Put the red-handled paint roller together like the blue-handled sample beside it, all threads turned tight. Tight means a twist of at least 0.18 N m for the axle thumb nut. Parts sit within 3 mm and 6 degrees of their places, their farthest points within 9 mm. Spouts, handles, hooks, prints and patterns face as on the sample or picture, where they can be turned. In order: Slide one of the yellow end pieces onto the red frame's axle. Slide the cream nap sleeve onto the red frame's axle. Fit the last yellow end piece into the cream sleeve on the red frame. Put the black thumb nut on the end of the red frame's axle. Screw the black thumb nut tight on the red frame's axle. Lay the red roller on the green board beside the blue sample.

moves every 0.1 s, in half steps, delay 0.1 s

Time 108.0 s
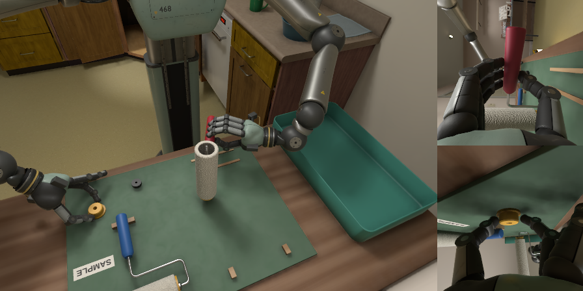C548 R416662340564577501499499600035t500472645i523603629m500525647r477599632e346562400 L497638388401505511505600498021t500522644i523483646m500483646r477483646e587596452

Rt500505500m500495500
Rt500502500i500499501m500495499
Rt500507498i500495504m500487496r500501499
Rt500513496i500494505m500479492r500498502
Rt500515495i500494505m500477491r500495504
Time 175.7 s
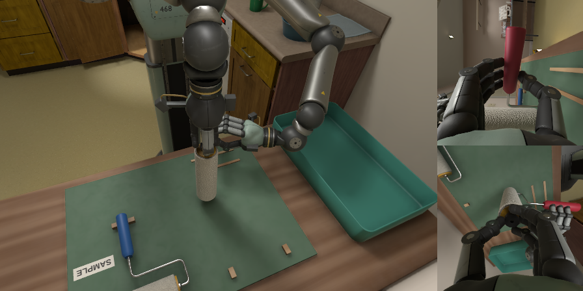C548 R492610351500600499497501600021t500483644i523506643m500522647r477507643e427511383 L497638388401505511505600498021t500521644i523483646m500483646r477482646e587596452

R497502503499576497500
R495502502499586497500
R495502502502590496500m500481494r500497499
R497502503502590496500
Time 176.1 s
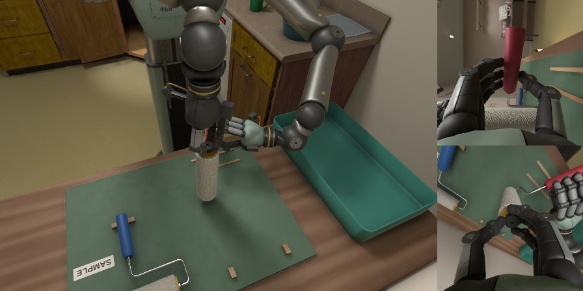C548 R492610351502600499553499585020t500484644i523505643m500522648r477506643e423516379 L497638388401505511505600498021t500521644i523483646m500483646r477482646e587596452

R496502505499590497500i500499500r500499500
R497502507499588497500
R497502507499590497500
R498502506501582498500
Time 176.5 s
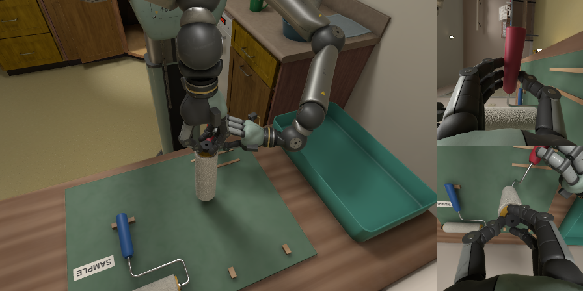C548 R492610352503600497594498535020t500484643i523504643m500522648r477505643e421521376 L497638388401505511505600498021t500521644i523483646m500483646r477482646e587596452

R498502504501564498500
R498502504501542498500
R498500504501522498500
Rm500479494
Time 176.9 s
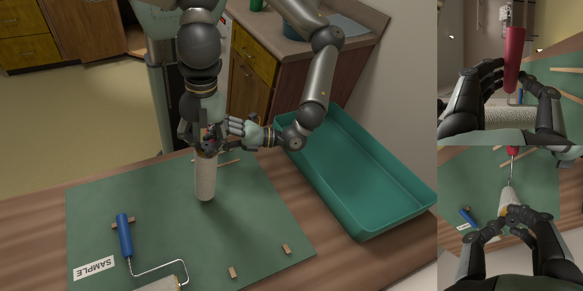C548 R492610352504600497600496504020t500484643i523504643m500522648r477505643e420524375 L497638388401505511504600498021t500521644i523483646m500483646r477482646e586596452

hold
hold
Rt500507498m500489497e507494503
Rt500501500m500500499
Rt500499500i500501500m500501500e509490506
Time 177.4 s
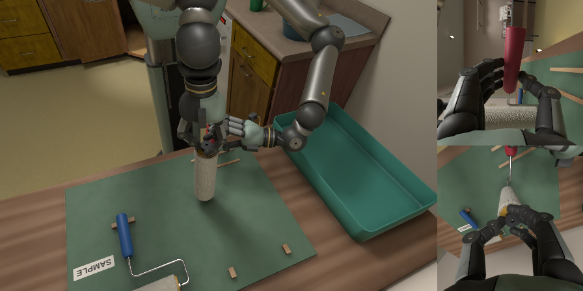C548 R492610352504600497600496503022t500484644i523504643m500523648r477505643e420522376 L497638388401505511504600498021t500522644i523483646m500483646r477482646e586596452

Rr500501500
Rt500499500i500502500m500500499r500502500
R497500503499500502500t500499500i500502500r500503500
R497500503t500495500i500506501m500504500r500506501
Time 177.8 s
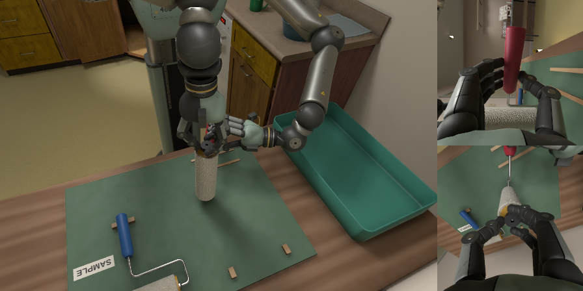C548 R492610352504600497600497503025t500482644i523505643m500525648r477506643e420521376 L497638388401505511505600498021t500521644i523483646m500483646r477482646e586596452

R498498504t500489500i500515502m500507499r500515502e505494504
R498486504t500484501i500520503m500510499r500519503e504480510
R496470500498500499500t500485500i500521502m500513498r500520502e502468516
R483452500496502498500t500487500i500518501m500510499r500517501e486464518
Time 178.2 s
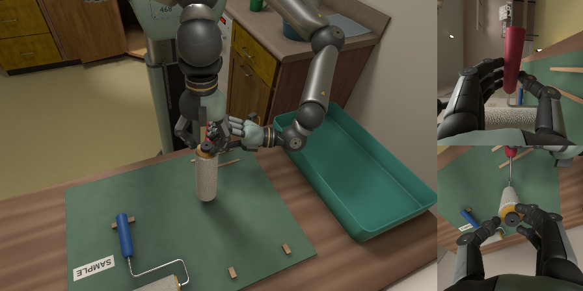C548 R491607352503600496600497503047t500469645i523523646m500534647r477524646e420517378 L497638388401505511505600498021t500521644i523483646m500483646r477482646e587596452

R467444495491502496500t500488501i500516501m500509500r500515501
R441462491484500496500t500488500i500514500m500508500r500514500
R419486486480500496500t500492500r500510500
R409500485477500497500t500496500m500502500
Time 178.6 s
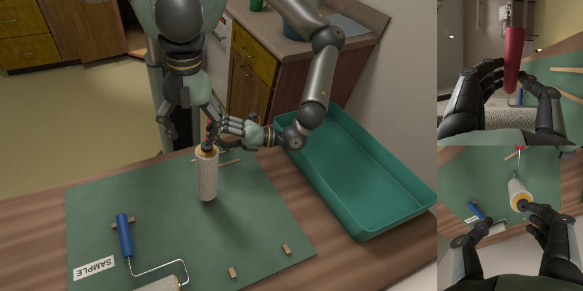C548 R480599350506599485600494503070t500457645i523540646m500544646r477541646e407512381 L497638388401505511505600498021t500521644i523483646m500483646r477482646e587596452

R409502485476500496500m500499500e410500513 L497496501
R413502486476502496500e411504516 L499486502
R415502487476502495500e411514518 L500474500500500496500
R413504486478500495500e411522522 L501468492502496486500
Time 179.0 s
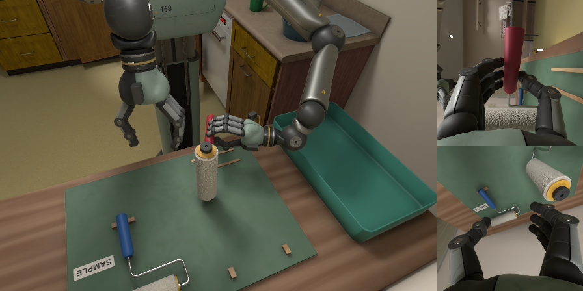C548 R461600346509594468600492503070t500455645i523542646m500544646r477543646e386513385 L496636388401506511506600499021t500521644i523483646m500483646r477483646e587595452

R413504486477500497500e409534521 L503470482502492473500
R415504485477502497500 L504480476505488461500
R424504486477502497500 L503490471506488455500
R441502491484500498500 L503498471506488453500
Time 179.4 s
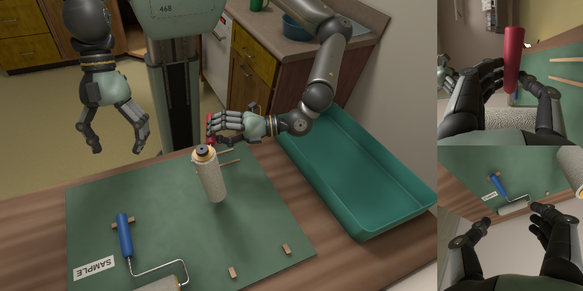C548 R443601342511587452599490504070t500455645i523542646m500544646r477543646e366522391 L497633383405532504532595503021t500521644i523483646m500483646r477483646e591588452

R461500495490500498500 L503498471506488453500
R481498499494500500500 L504498469506488455500
L504498469504488454500
L501500470504488452500
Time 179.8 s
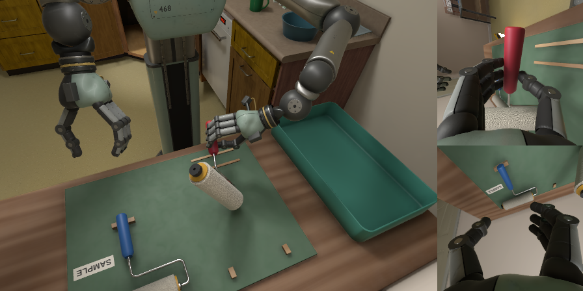C548 R438602341512585448599489505070t500455645i523542646m500543646r477543646e360525394 L498634375422563498562577511021t500521644i523483646m500483646r477483646e589578444

L501504470506488453500
L500510468506486455500t500469484i500517493m500519492
L500516468506486455500
L501522466506488453500
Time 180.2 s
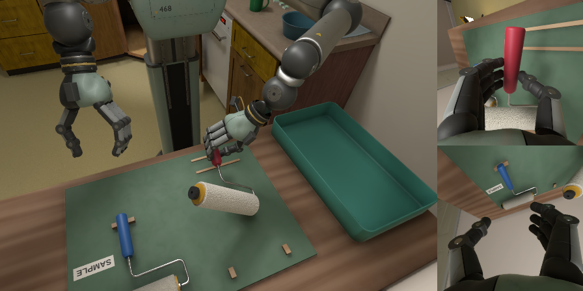C548 R438602341512585448599489505070t500455645i523542646m500543646r477543646e360525394 L499637368449586495583551522021t500521644i523483646m500483646r477483646e579568431

R501498503 L502526464504488452500e415450428
L500532463504488452500e401446436
L500538463504488452500e386446436
L501544466506488455500e367456446
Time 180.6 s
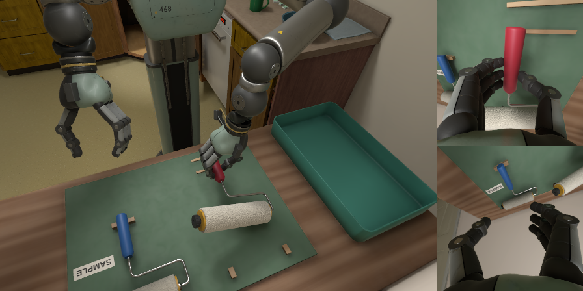C548 R438602341512585448599489505070t500455645i523542646m500543646r477543646e360526394 L500645359482598496593518531021t500521644i523483646m500483646r477483647e558557417

L503548467505488457500e357474454
L502546475502492468500
L501546487499496482500
L504538500499498493500
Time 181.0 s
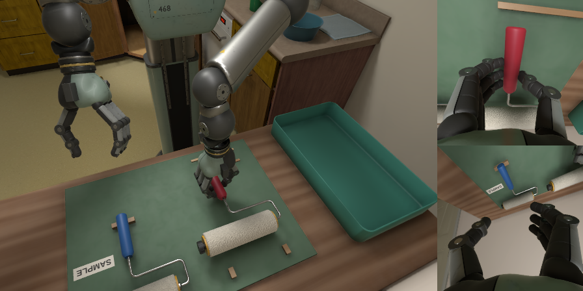C548 R437602341512585448599489505070t500455645i523542646m500543646r477543646e360525394 L501656353506600499593495537021t500521644i523483646m500483646r477482647e535556411

L506524502
L501518503
L498514504498500499500
hold
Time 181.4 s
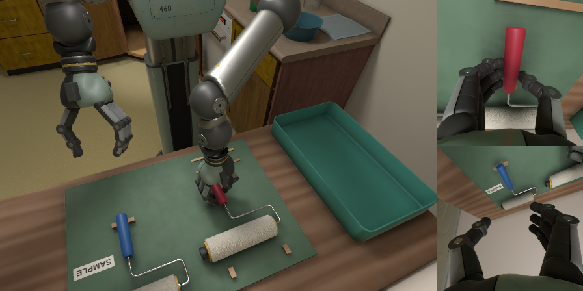C548 R438602341512585448599489505070t500455645i523542646m500543646r477543646e360525394 L501661353507600499592494538021t500521644i523483646m500483646r477482647e533560411

hold
hold
hold
hold
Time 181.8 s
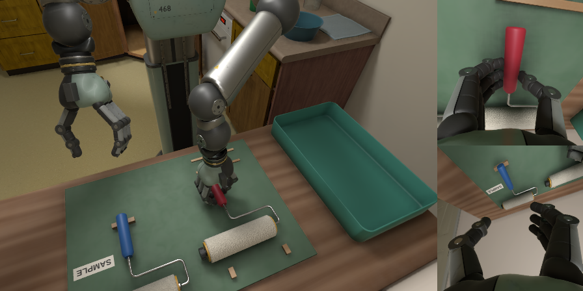C548 R438602341512585448599489505070t500455645i523542646m500543646r477543646e360525394 L501661353507600498592494538021t500521644i523483646m500483646r477482647e533560411

L501498503
R502498505
hold
R505498504
hold
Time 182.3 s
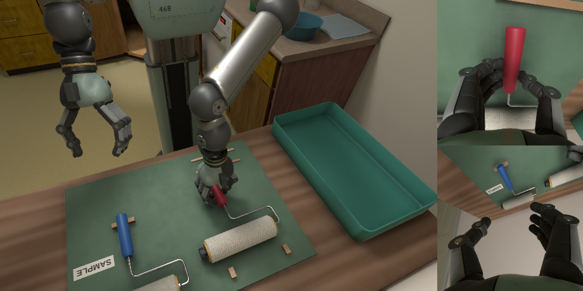C548 R438602341512585448599489505070t500455645i523542646m500543646r477543646e361525394 L501661353507600498592494538021t500521644i523483646m500483646r477482647e533560411

hold
hold
L501500503t500482493i500509497m500511496r500511496
Lt500498500i500501500m500501500r500501500
L500500504t500501500i500499500m500499500r500499500
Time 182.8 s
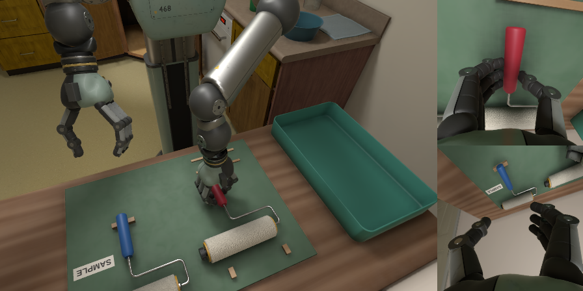C548 R438602341512585448599489505070t500455645i523542646m500543646r477543646e361525394 L501661352507600498592494538022t500522644i523483646m500482646r477482647e533560411

hold
Lt500500499i500499500m500499500r500499500
Lt500500499i500499500r500499500
Lt500504500i500496500m500496500r500495500
L501496503t500509501i500490500m500490500r500490500
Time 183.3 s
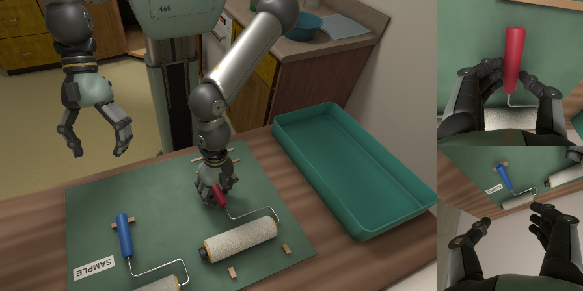C548 R438602341512585448599489505070t500455645i523542646m500543646r477543646e361525393 L501661353507600498592494538026t500524644i523480646m500480647r477480647e533560411

L501480503t500514501i500487500m500487500r500488500
L502462505t500514500i500487500m500487500r500487499
L509440510496500500500t500513500i500487500m500488500r500488500
L515422517489500500500t500512500i500488500m500488500r500488500e549436511
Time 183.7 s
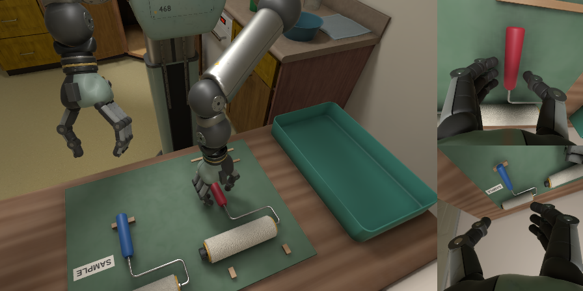C548 R438602341512585448599489505070t500455645i523542646m500543646r477543646e361525394 L501656353507600498592494538052t500537645i523467646m500467647r477467647e537555411

L527424530480502502500t500507500e583434523
R500496504 L536432543471502503500t500503500e608446538
L542442550466502503500e613458551
L543442552464502505500
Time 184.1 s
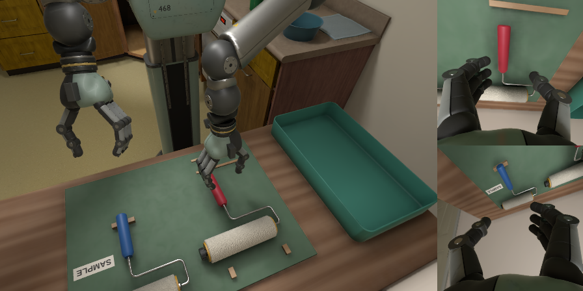C548 R438602341512585448599489505070t500455645i523542646m500543646r477543646e361525394 L507641359506598480593502537069t500545645i523458647m500458647r477458647e558543419

L542442552464502505500
L541448549466504503500
L533458541473504502500
L523470529480502501500
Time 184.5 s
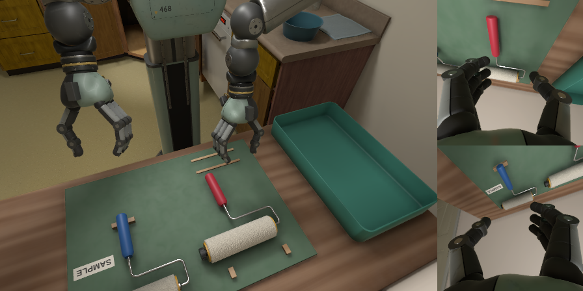C548 R438601341512585448599489505070t500455645i523542646m500543646r477543646e360525394 L516629369502589455593515533070t500545645i523457647m500457647r477457647e578537432

L511484515489500500500
L504496506
hold
R501498503
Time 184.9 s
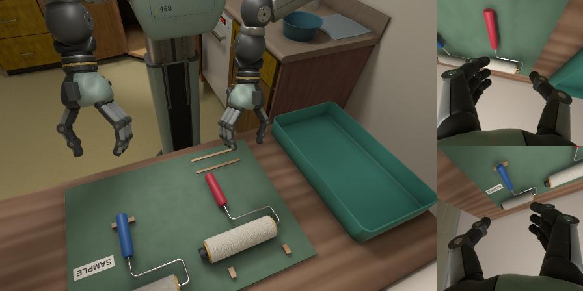C548 R438602341512585448599489505070t500455645i523542646m500543646r477543646e361525394 L518626371501586449593518531070t500545645i523457647m500457647r477457647e580537435

hold
hold
hold
L503498503
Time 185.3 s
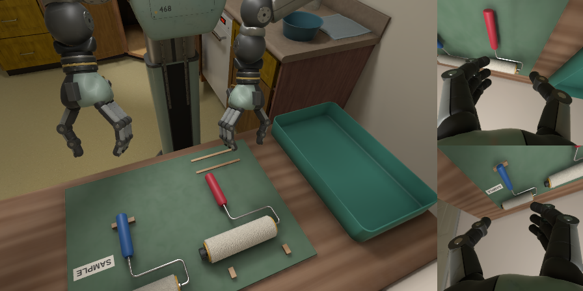C548 R438601341512585448599489505070t500455645i523542646m500543646r477543646e361525394 L518626371501586449593517531070t500545645i523457647m500457647r477457647e580537435

hold
hold
hold
hold
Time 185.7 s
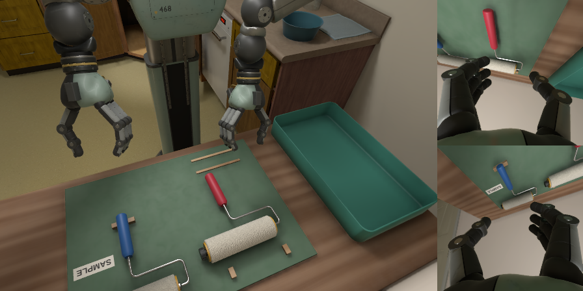C548 R438602341512585448599489505070t500455645i523542646m500543646r477543646e361525394 L519626371501586449593517531070t500545645i523457647m500457647r477457647e580537435

hold
hold
hold
hold
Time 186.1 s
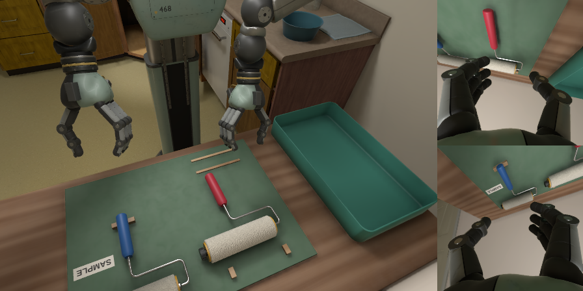C548 R438601341512585448599489505070t500455645i523542646m500543646r477543646e361525394 L519626371501586449593517531070t500545645i523457647m500457647r477457647e580537435

hold
hold
hold
hold
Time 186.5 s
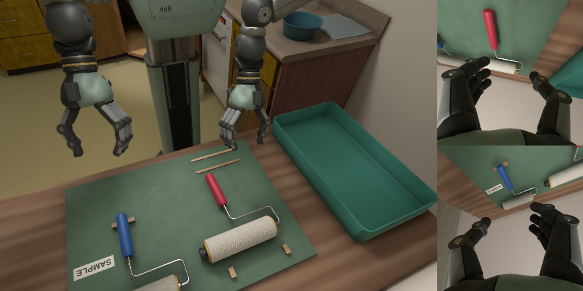C548 R438601341512585448599489505070t500455645i523542646m500543646r477543646e361525394 L519626371501586449593517531070t500545645i523457647m500457647r477457647e580537435

done
